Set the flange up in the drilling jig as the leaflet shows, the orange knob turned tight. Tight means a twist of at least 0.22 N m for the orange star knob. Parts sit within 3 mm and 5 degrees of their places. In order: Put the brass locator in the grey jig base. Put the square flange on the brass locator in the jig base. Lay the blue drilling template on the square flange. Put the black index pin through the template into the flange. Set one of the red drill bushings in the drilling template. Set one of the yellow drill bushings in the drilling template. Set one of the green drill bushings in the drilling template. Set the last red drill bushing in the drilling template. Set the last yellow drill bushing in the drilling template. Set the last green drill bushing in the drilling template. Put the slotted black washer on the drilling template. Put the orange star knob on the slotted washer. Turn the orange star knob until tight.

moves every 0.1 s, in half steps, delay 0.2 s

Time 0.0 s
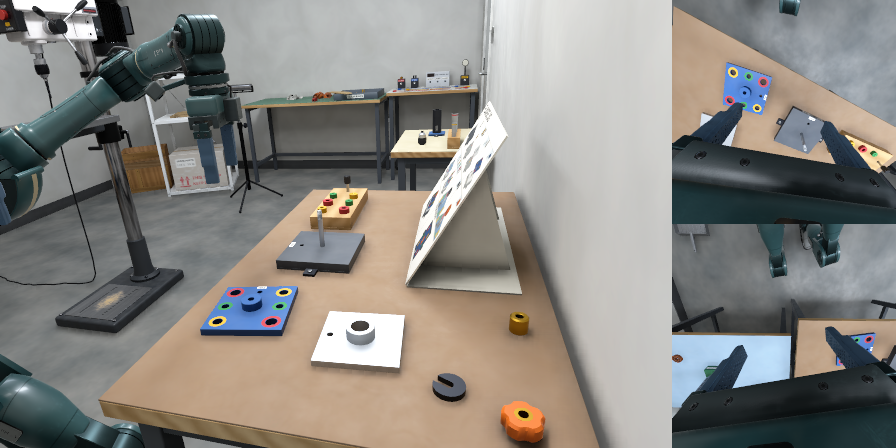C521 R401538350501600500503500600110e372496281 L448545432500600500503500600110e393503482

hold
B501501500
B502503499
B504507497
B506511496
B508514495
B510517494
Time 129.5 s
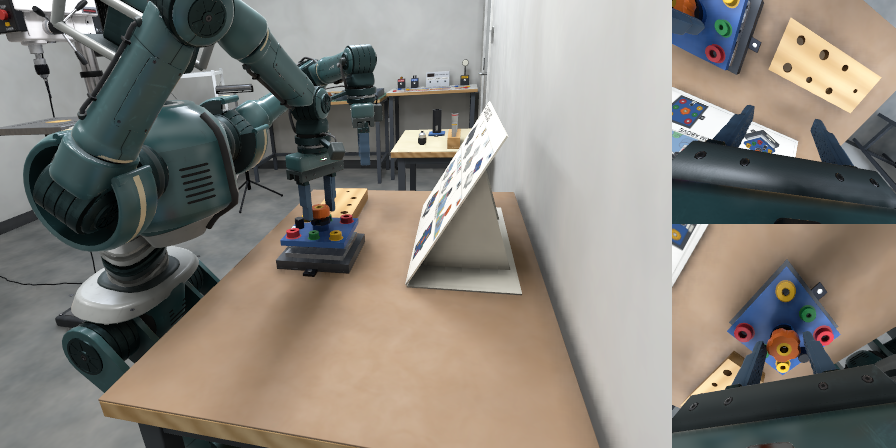C521 R486576456500600501453501411052e459485396 L512560498500600500500500600080e481515566

R502500500500392500500
R500500500500390500500
R500500500502392500500
R500500500502392500500
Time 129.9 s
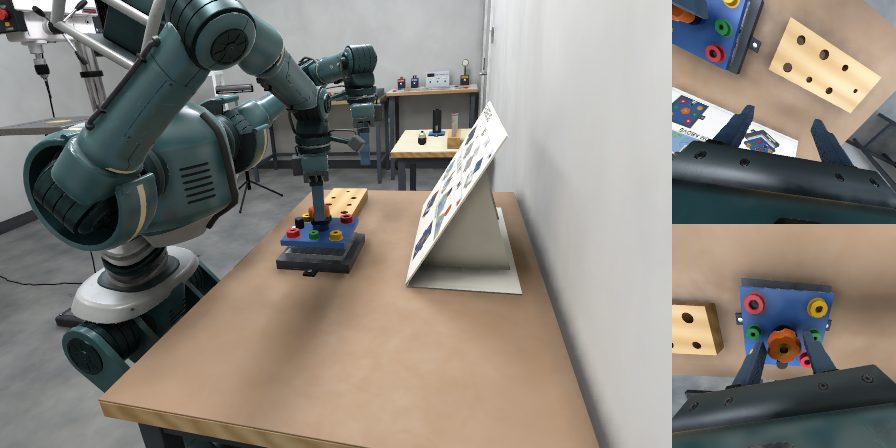C521 R486576456500600500524500403052e466492390 L512560498500600500500500600080e481515566

R500500500500392500500e518532483
R500500500500392500500
R500500500500392500500
R500502498500392500500
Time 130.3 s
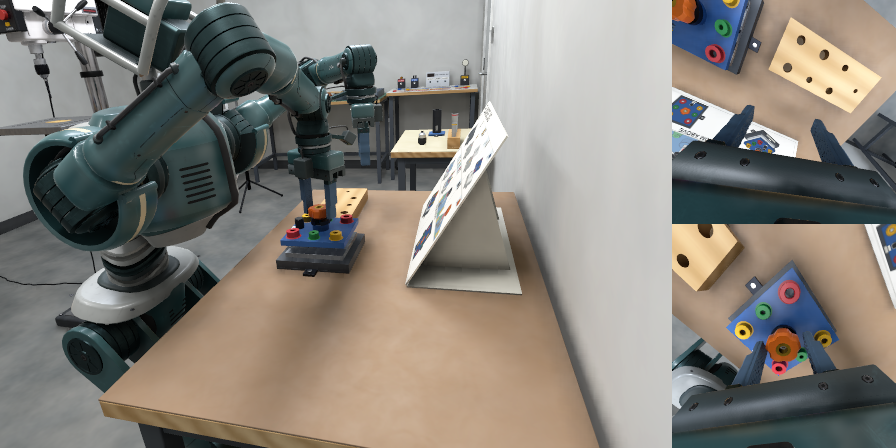C521 R486576456500600500592500461052e470500385 L512560498500600500500500600080e481515566

R500502498500392500500e515528490
R500500500500392500500
R500500500502392500500
R500500500502392500500
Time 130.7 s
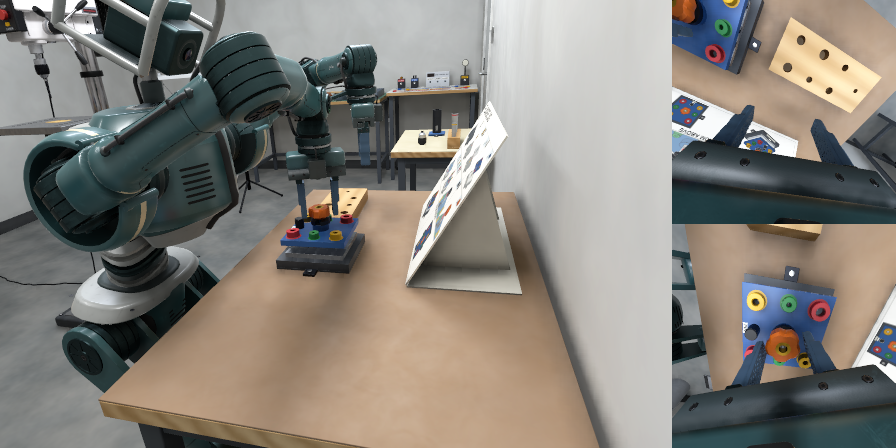C521 R486576456500600500595500533052e474507383 L512560498500600500500500600080e481514566

R500500500500392500500
R498500500498394500500e508522499
R500502500500392500500
R500500502500392500500
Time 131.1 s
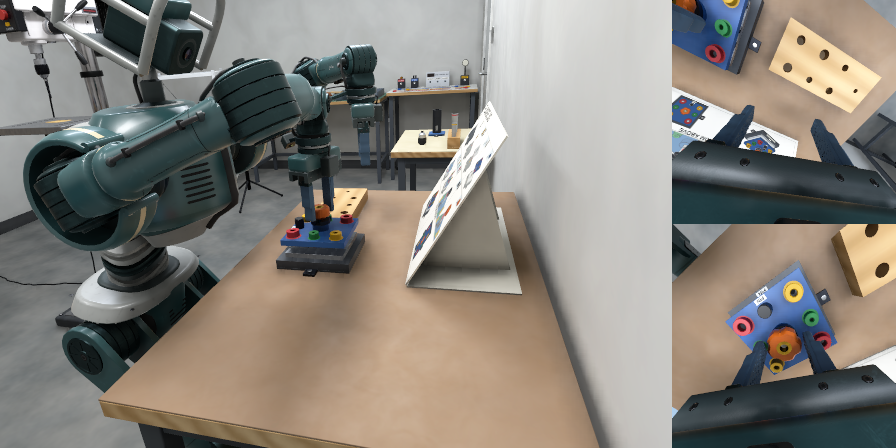C521 R486576456500600500530500595052e476514381 L512560498500600500500500600080e481515566

R500500500500392500500
R500500500500390500500e506518499
R500500500500392500500
R500500500500392500500
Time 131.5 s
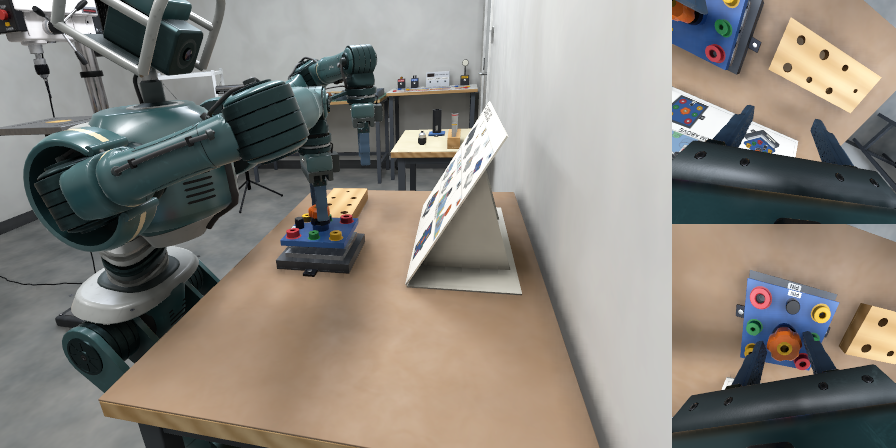C521 R486576456500600501459499591052e478519381 L512560498500600500500500600080e481515566

R500502500500400500460
R500500500500438500460
R500500500500480500460
R502500500500498500460
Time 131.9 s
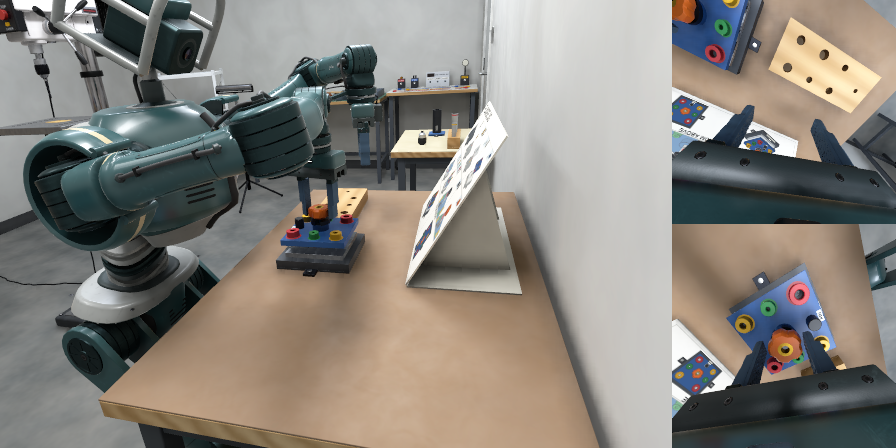C521 R486576456500600501407500536042e479523381 L512560498500600500500500600080e481515566

R502500500500500500490
R502500500500500500490
R502500500500502500490
hold
hold
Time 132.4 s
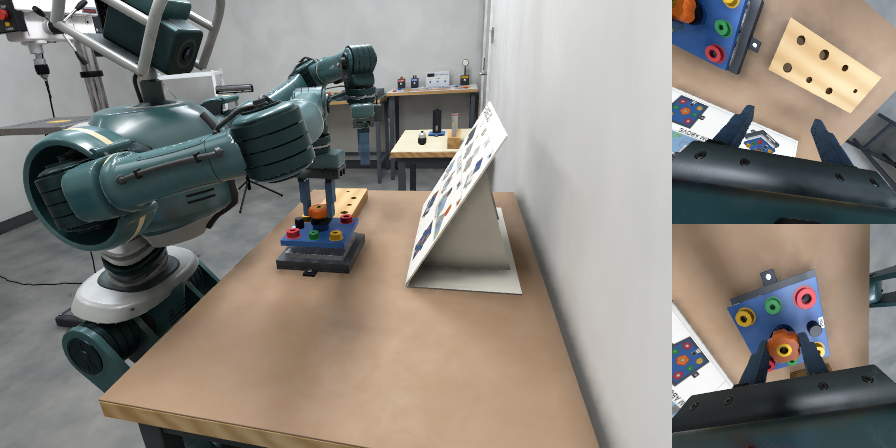C521 R486576456500600501406500534040e479523381 L512560498500600500500500600080e481515566

hold
hold
R502500500500546500500
R502500500500592500500e494476499
R502500500500610500500
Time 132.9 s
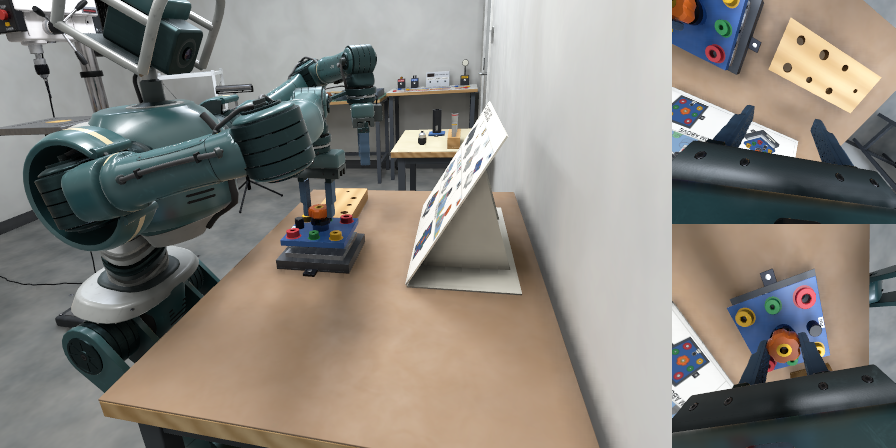C521 R486576456500600501411500546040e479523381 L512560498500600500500500600080e481515566

R502500500498612500500
R504500497498612500500
R504500497498610500500
R504500497498610500500e490470503
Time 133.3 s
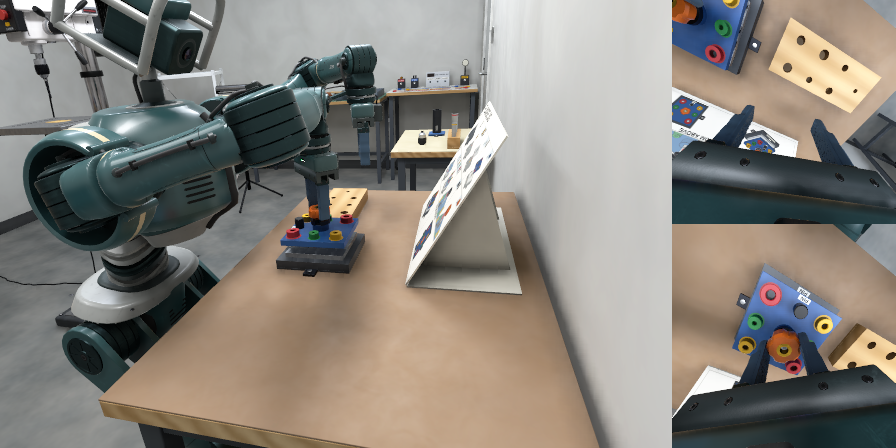C521 R486576456500600501484499599040e478518381 L512560498500600500500500600080e481515566

R504500497498612500500
R504500497498612500500
R504500497498612500500
R504500497498612500500e487466508
